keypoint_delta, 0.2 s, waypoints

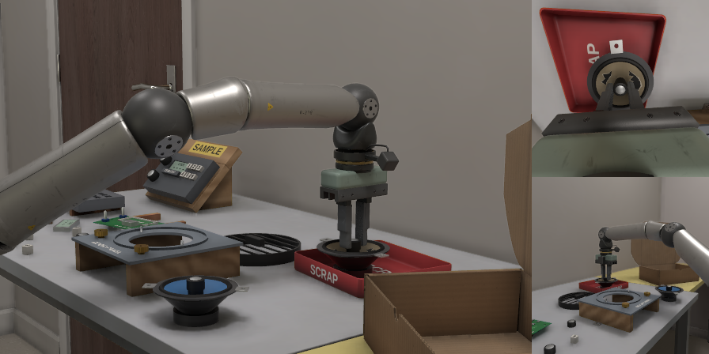R 147 342 1453, 0 100 0, -80 0 -60, 25. Camera 408, 0 16 99, 100 0 0

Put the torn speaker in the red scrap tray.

R500501500512500510488500492
